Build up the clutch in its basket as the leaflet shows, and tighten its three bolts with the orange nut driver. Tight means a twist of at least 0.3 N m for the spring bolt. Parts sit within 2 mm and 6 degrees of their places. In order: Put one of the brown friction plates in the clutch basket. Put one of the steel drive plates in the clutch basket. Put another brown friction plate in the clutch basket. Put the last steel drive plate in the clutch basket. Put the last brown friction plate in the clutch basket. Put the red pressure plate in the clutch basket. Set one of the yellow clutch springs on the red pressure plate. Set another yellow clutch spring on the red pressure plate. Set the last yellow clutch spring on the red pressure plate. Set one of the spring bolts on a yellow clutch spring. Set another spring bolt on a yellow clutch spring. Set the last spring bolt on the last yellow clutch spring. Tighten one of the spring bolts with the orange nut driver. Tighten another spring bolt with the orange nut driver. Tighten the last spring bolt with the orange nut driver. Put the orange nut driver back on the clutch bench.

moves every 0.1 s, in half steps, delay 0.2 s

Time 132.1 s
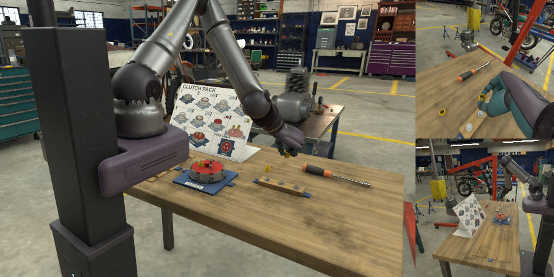C519 R564587470505590543599500488006t515532624i515561625m507545562r490542556l478542551e491471481

B470555500
B470555501
B471553501
B473549500
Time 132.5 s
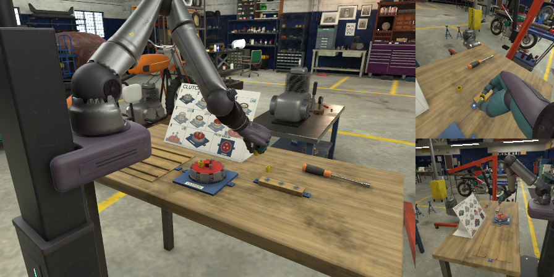C519 R538586474505590543599500488006t515532624i515561625m507545562r490542556l478542551e466471485

B476543500
B480535500
B485526500
B491515500
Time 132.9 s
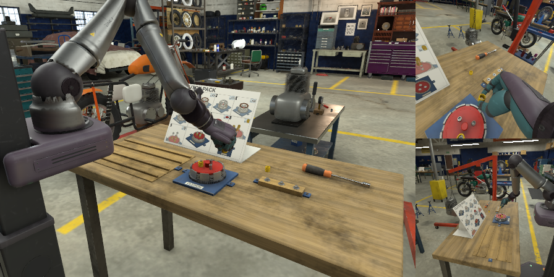C519 R513586479505590543599500488006t515532624i515561625m507545562r490542556l478542551e441471489

Rt502508498r500501500
hold
hold
hold
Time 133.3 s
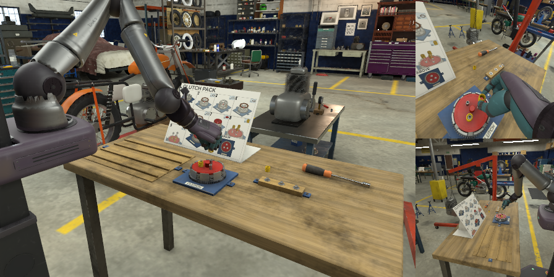C519 R504586480505590543599500488006t515532624i515561625m507545562r490543556l478542551e433471491

hold
hold
hold
hold
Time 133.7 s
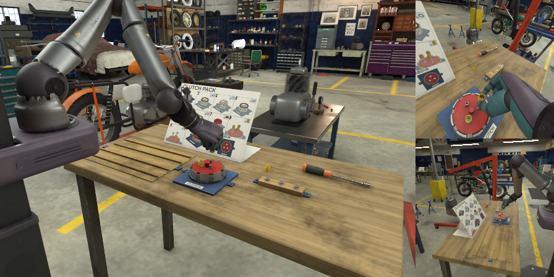C519 R505587480505590543599500488006t516532624i515561625m507545562r490543556l478542551e433471491

R499508498
R497520497
R495536496
R495548496
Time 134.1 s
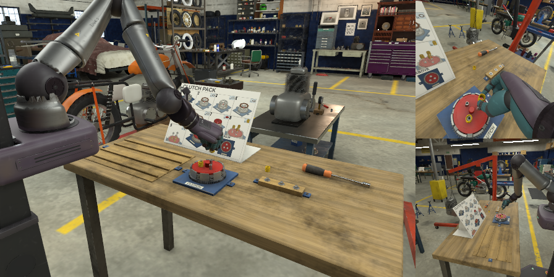C519 R505587480505590543599500488006t516532624i515561625m507545562r490543556l478542551e433471491

R495548494
R495540494
R497526497501500498500
Rt499508498
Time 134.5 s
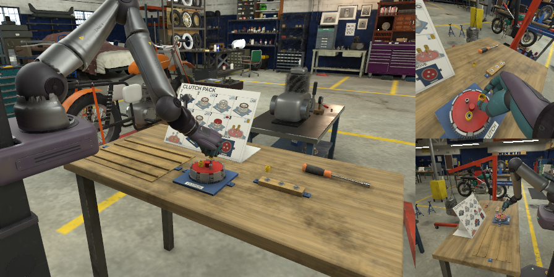C519 R504593480505590543599500488006t516532624i515561625m507545562r490543556l478542551e436478494

hold
hold
hold
hold
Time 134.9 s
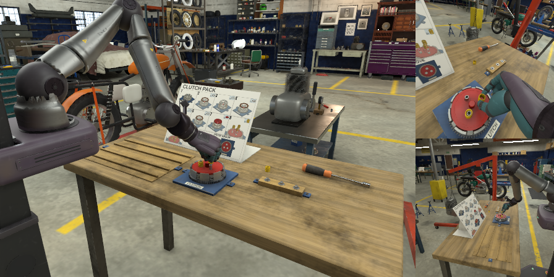C519 R504597479506590543599499488006t515532624i515561625m507545562r490543556l478542551e438481496

hold
R499500498
R499502498
R499506498498500501500
R499510498e497512510
R498512499
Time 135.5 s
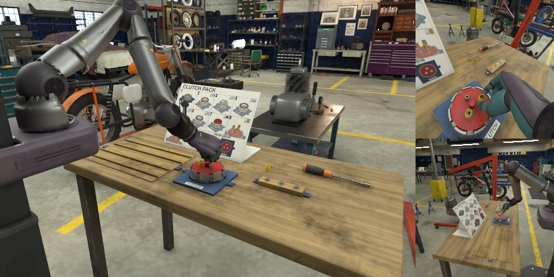C519 R504597479506590543599499488006t515532624i515561625m507545562r490543556l478542551e438482496

R498512499
R500512500
R501512498
R501512498
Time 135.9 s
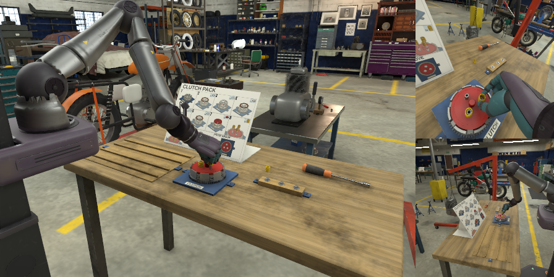C519 R503599479505591542599500488006t515532624i515561625m507545562r490543556l478542551e438484497

R499512498
R499512498
R499512498
hold
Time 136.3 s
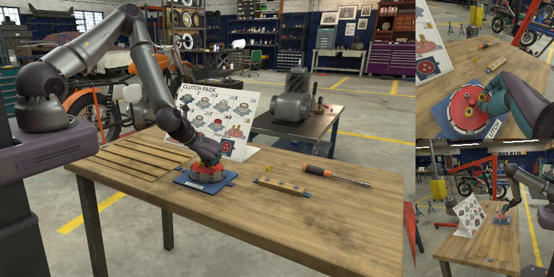C519 R504601479505591542599500488006t515532624i515561625m507545562r490543556l478542551e438486498

hold
R499502498
hold
hold
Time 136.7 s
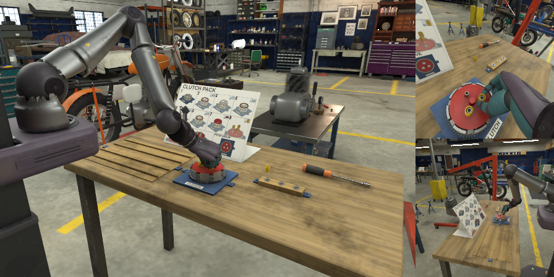C519 R504602479505591542599500488006t515532624i515561625m507545562r490543556l478542551e439487499

hold
Rt501506498i501494498
Rt500502500i500498500
Rt500499500i500501500
Rt500497500i500503500
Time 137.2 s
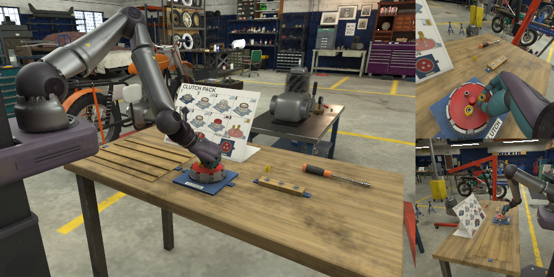C519 R503603479505591542599500488006t515532624i515561625m507545562r490543556l478542551e439487499

Rt500495500i500505500
Ri500504500
Rm500499504r500498503l500499503
Ri500501500m500498507r500497504
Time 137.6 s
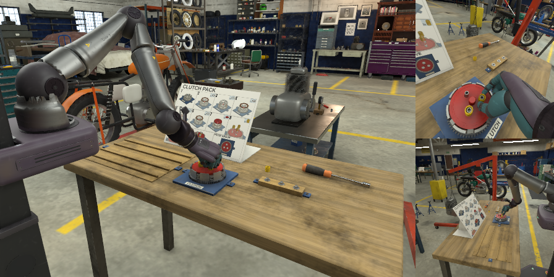C519 R503603479505591542599500488011t515529624i515565625m507545562r490543556l478542551e439487499

Rm499498507r500498507l501498506
R501496498m499500503l501500504
R501492498m500500502r500499503l500500503
R501484498m500500502r500500502l500500502
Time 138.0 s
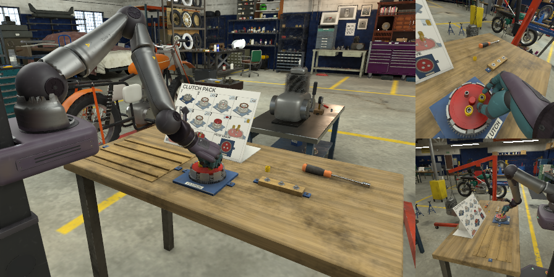C519 R503603479505591542599500488013t515526624i515567626m507542569r490540560l478540554e439487499

R499474498r500500502
R498462499m500500502r500500502
R498454499m500500502l501500501e478456483
R501454498r500500501
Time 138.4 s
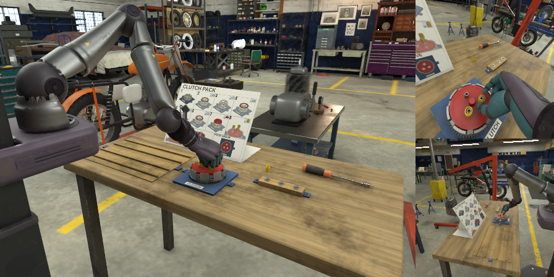C519 R504601479505591542599500488014t515526624i515568626m506542571r490540564l478540558e439485498

R501462498m500501502l500499501
hold
hold
hold
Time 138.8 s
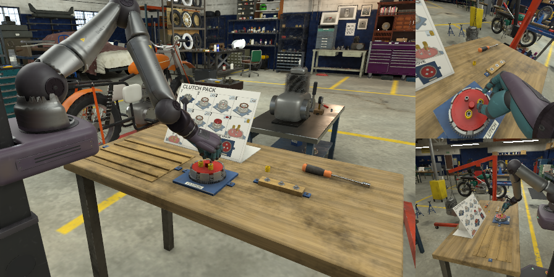C519 R504594479505591542599500488014t515526624i515568626m506542573r490540566l479539559e436479495

hold
hold
R514492502500504500500t500496500i499503500
R535488510499510498500
R567486520495518490500i500503500
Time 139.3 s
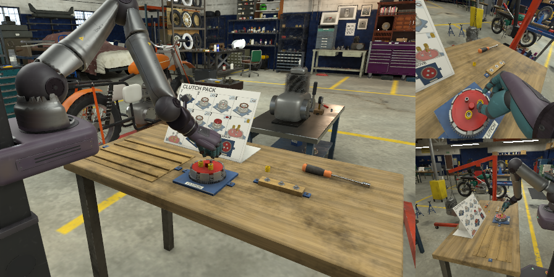C519 R504593479505591542599500488014t515526624i515568626m507543574r490540566l478539560e435477494

R595490530490526485500e480536540
R618502537485532479500
R629516542483534478500
R633538544494532492500
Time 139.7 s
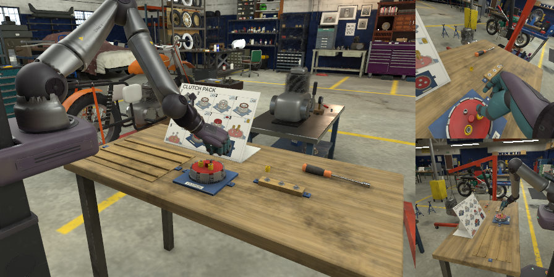C519 R513591482512591539598496480019t515522624i515571626m507543574r490540566l478539560e434478496

R634554542507528506500
R634562533516526515500
R627560529518524516500
R604546522515520513500
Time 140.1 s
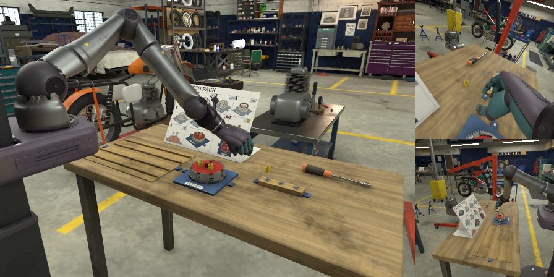C519 R534596488523592531593489464020t515522624i515571626m507543574r490540566l478539560e438489500

R576530518508514507500
R545514509
R522504504502504501500
R508500502
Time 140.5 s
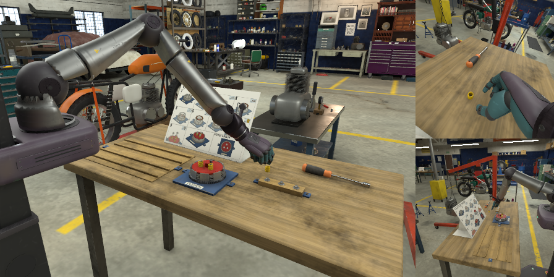C519 R552605492519591536588500453020t515522624i515571626m507543574r490540566l478539560e456494488

hold
hold
hold
R499504502
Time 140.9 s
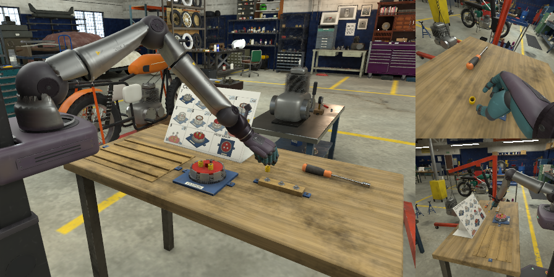C519 R555605493520591537588500452020t515522624i515571626m507543574r490540566l478539560e459495487

R502512507501500498500
R504522514
R507526519
R507528519
R507528519
